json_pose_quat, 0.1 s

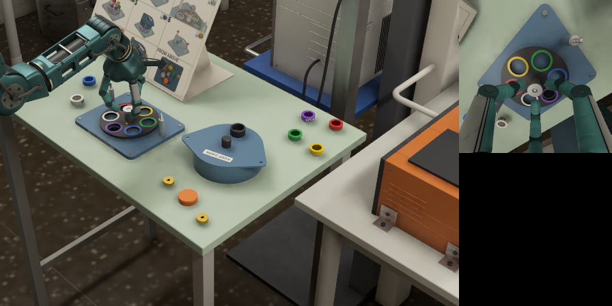R 519 106 939, 0 0 -100, -91 -42 0, 38, tips 0 -27 152, 24 14 153, -23 14 152. Base. Camera -206 -1254 1979, 48 63 -61, 80 -60 1
{"arm": {"position": [0.519, 0.106, 0.939], "rotation": [0.002, -0.843, 0.538, 0.000], "gripper": 0.038, "thumb": [0.000, -0.027, 0.152], "index": [0.024, 0.014, 0.153], "middle": [-0.023, 0.014, 0.152]}, "base": [0.000, 0.000, 0.000]}

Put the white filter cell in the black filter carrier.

{"arm": {"position": [0.517, 0.113, 0.962], "rotation": [0.019, -0.851, 0.525, -0.015], "gripper": 0.046, "thumb": [0.000, -0.031, 0.152], "index": [0.027, 0.015, 0.153], "middle": [-0.027, 0.015, 0.153]}}
